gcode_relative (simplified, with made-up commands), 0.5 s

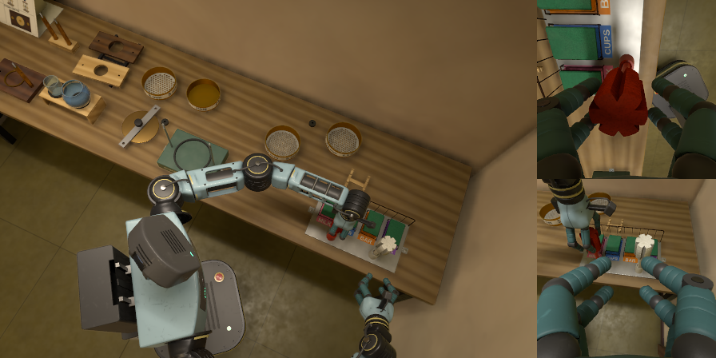R 604 -141 1114, 40 71 -58, 87 -49 0, 30, tips 18 -23 131, 19 23 131, -19 23 131, -19 -23 131. L 601 86 956, -1 1 -100, -61 -79 0, 52, tips 19 33 131, 19 -34 131, -19 -34 131, -19 33 131. Base. Camera 227 -212 2283, 12 36 -93, 97 -23 4

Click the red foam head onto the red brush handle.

T1 G91 G1 X0.0 Y0.0 Z0.0 A0.0 B0.0 C0.0 S30.3
T2 G91 G1 X0.0 Y0.0 Z0.0 A0.0 B0.0 C0.0 S50.6
T2 M100 (index) 0.0 2.5 -0.4
T2 M100 (middle) 0.0 3.4 -0.3
